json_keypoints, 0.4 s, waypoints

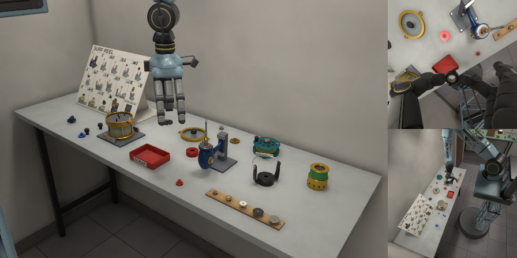R 506 -135 210, 0 0 -100, -64 -77 0, 25, tips 0 -26 157, 30 100 174, 0 22 160, -30 100 173. Base. Camera -221 -830 619, 70 56 -44, 63 -78 0
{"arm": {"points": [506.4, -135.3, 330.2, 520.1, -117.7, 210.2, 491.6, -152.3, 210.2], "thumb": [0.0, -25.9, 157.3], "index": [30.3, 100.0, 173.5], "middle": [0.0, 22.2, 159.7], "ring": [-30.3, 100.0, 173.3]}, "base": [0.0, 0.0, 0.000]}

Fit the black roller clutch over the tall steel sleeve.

{"arm": {"points": [524.8, -236.1, 342.1, 537.9, -230.6, 222.0, 510.1, -242.1, 222.2], "thumb": [0.0, -23.4, 156.1], "index": [30.3, 100.3, 173.7], "middle": [0.0, 19.0, 158.2], "ring": [-30.3, 100.3, 173.2]}, "base": [0.2, 0.0, 0.000]}
